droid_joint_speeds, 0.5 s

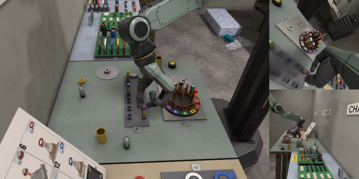R joints -44 40 39 25 -87 -152, 457 477 61, 23 33 -92, -96 -8 -27, 6, tips 28 21 149, 27 50 139, 7 43 87, -13 42 77. Torso joints 769. Camera 454 967 572, 9 -74 -66, -99 -12 1

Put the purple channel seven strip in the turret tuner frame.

[0.00, 0.05, -0.15, 0.00, 0.09, -0.05, 0.94, 0.000, 0.000, 0.000, 0.000, 0.000, 0.000, 0.000, 0.000, 0.000, 0.000, 0.000, 0.000, 0.000]
